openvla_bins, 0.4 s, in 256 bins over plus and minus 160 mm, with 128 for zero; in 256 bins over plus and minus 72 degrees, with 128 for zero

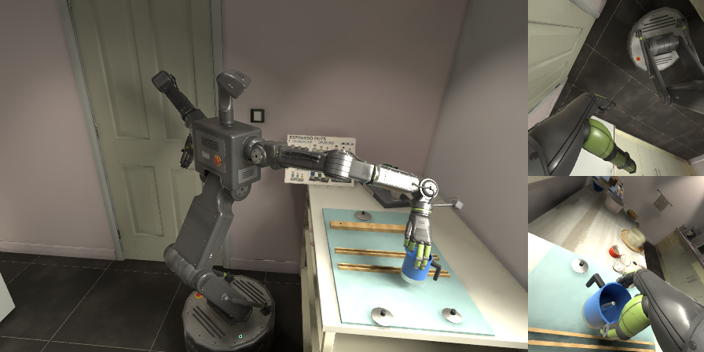R 503 264 1005, -2 91 42, -34 39 -85, 71, tips 16 4 125, 24 90 126, 6 89 125, -9 40 58, -21 40 53. L -428 -94 1661, -37 63 -68, 5 -72 -70, 96, tips 15 12 123, 21 -106 124, 4 -106 125, -13 -107 122, -28 -104 102. Base. Camera 785, 2 -91 -42

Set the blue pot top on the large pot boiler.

130 114 139 129 104 117 149 128 124 128 129 130 128 128 130 128 127 129 128 128 129 127 128 128 128 128 128 128 255 128 128 128 128 128 128 128 128 128 128 128 128 128 128 128 128 128 128
